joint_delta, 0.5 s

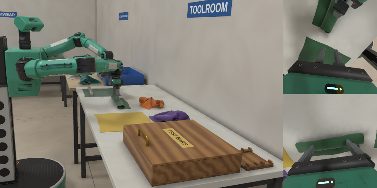R joints 101 39 -103 94 98 -82 56, 631 -204 908, 1 0 -100, 5 100 1, 110. L joints 114 8 -114 84 -64 74 -8, 604 -32 954, 1 0 -100, -96 -27 0, 31. Torso joints 543. Base. Camera 200 -1978 1378, 32 92 -24, 95 -32 4

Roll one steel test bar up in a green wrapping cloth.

R484503498505487511504500 B500500500
